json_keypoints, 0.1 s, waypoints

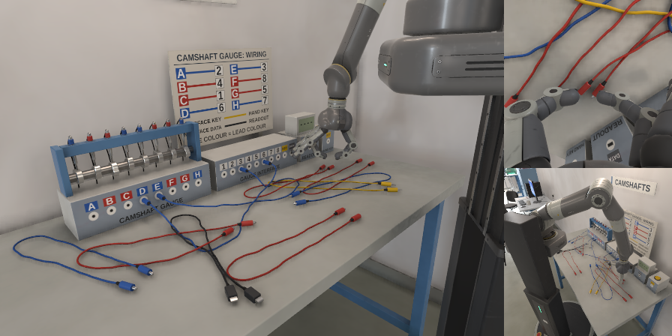R 264 -452 895, 7 2 -100, 98 20 7, 26, tips 0 -25 158, 30 125 157, 0 23 160, -30 125 157. Base. Camera 230 698 1255, 25 -91 -33, -97 -25 -4
{"arm": {"points": [255.6, -454.1, 1014.9, 241.5, -456.5, 893.6, 286.1, -447.3, 896.8], "thumb": [0.0, -25.5, 158.2], "index": [30.3, 124.5, 156.8], "middle": [0.0, 23.4, 160.4], "ring": [-30.3, 124.9, 156.7]}, "base": [0.0, 0.0, 0.000]}

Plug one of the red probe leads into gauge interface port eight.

{"arm": {"points": [265.5, -443.6, 988.1, 250.6, -447.1, 866.9, 295.0, -437.8, 869.7], "thumb": [0.0, -25.9, 158.4], "index": [30.3, 125.3, 156.6], "middle": [0.0, 23.4, 160.8], "ring": [-30.3, 124.4, 156.3]}}
